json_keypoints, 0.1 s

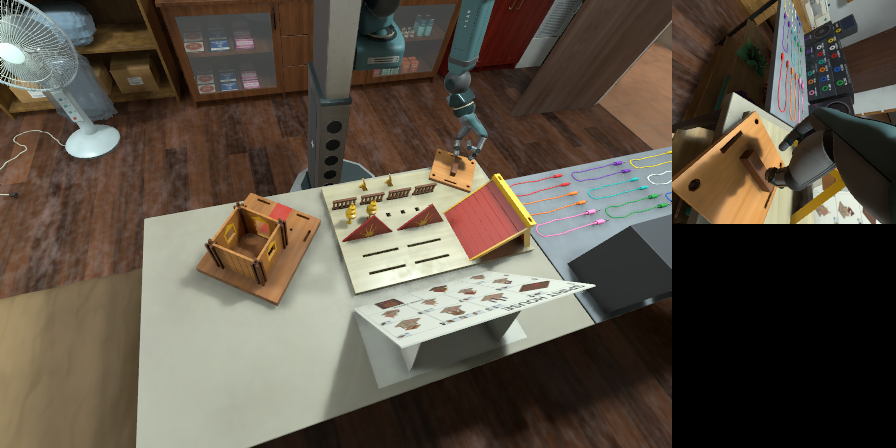R 281 -430 888, -23 -37 -90, 85 -53 0, 18, tips 15 23 124, 16 70 126, 6 43 74. Base. Camera -370 -1060 1588, 19 52 -84, 97 -22 8
{"arm": {"points": [307.8, -386.1, 996.0, 264.2, -420.0, 887.7, 296.8, -440.4, 887.8], "thumb": [15.1, 23.2, 124.4], "index": [15.6, 70.1, 125.8], "middle": [6.0, 43.2, 74.4]}, "base": [0.0, 0.0, 0.000]}

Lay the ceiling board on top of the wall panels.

{"arm": {"points": [291.5, -395.8, 983.0, 246.9, -428.2, 874.7, 278.3, -449.4, 874.8], "thumb": [14.9, 23.3, 124.4], "index": [15.4, 70.0, 125.8], "middle": [5.9, 43.4, 74.1]}}
